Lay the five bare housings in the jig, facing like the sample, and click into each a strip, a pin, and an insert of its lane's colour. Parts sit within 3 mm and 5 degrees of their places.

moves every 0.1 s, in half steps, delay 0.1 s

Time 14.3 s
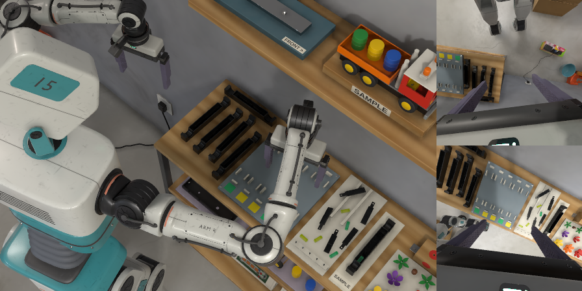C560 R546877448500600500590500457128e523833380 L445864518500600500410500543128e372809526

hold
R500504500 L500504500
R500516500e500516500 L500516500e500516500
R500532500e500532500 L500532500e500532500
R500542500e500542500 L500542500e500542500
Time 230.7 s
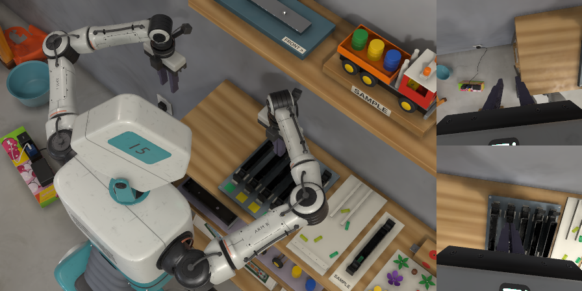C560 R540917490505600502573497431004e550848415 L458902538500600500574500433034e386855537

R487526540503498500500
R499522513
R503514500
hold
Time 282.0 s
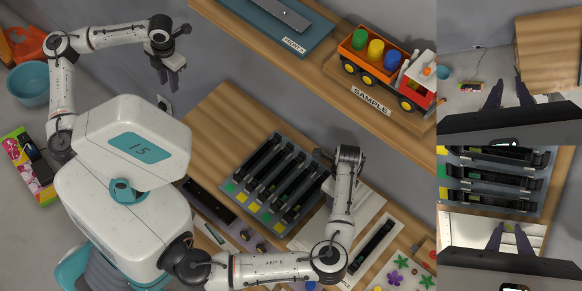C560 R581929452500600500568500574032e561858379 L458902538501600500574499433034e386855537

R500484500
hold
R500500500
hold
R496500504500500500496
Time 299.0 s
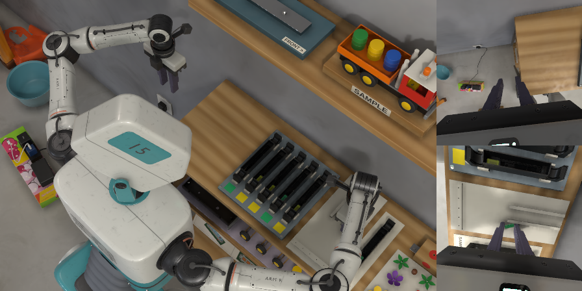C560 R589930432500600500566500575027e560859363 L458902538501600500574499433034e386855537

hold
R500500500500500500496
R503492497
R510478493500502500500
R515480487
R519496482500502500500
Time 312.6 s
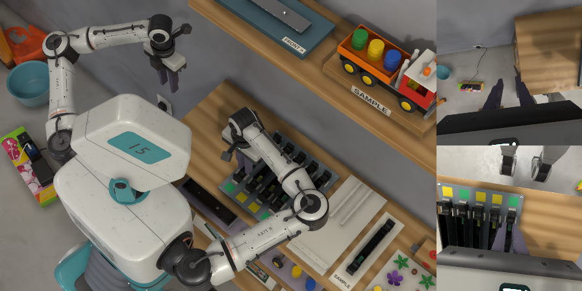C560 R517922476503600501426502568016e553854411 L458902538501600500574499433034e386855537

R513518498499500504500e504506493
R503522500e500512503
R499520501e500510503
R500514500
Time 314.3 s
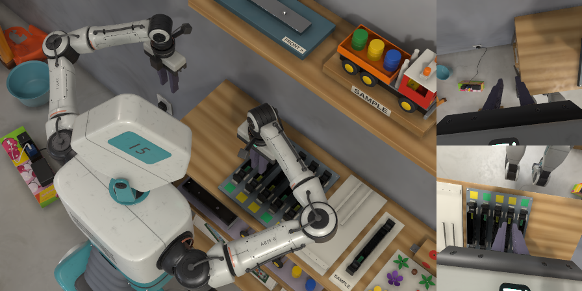C560 R526905467500600500427500568016e557847398 L458902538501600500574499433034e386855537

R524466465
R512482481
hold
hold
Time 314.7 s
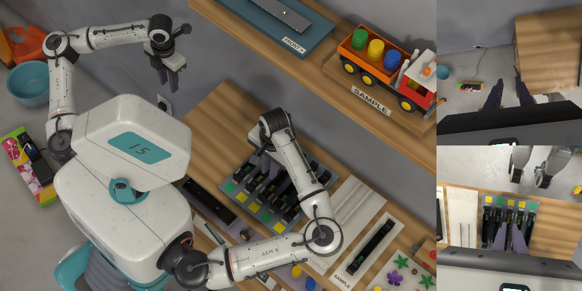C560 R532897459500600500426500568016e558845390 L458902538501600500574499433034e386855537

hold
hold
hold
R500500500
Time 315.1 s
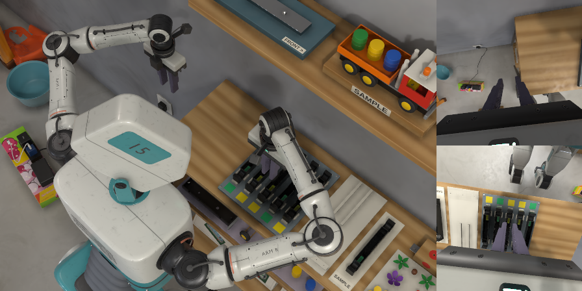C560 R532897459500600500426500568016e558845390 L458902538501600500574499433034e386855537

hold
hold
hold
hold
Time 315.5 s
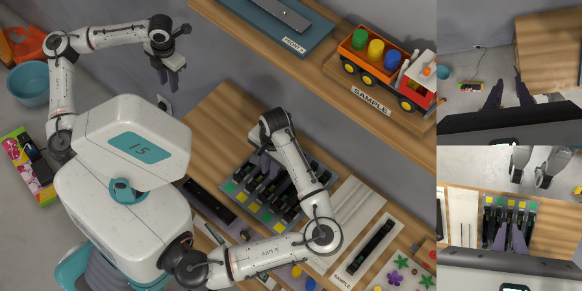C560 R532897459500600500426500568016e558845390 L458902538501600500574499433034e386855537

hold
hold
hold
hold
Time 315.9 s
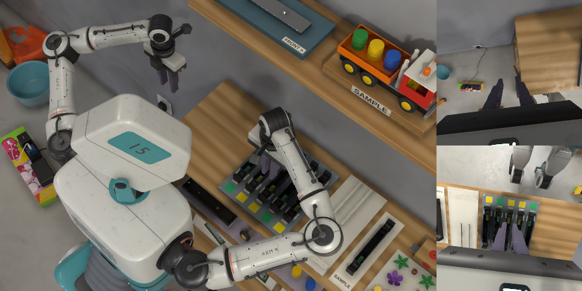C560 R532897459500600500426500568016e558845390 L458902538501600500574499433034e386855537

done
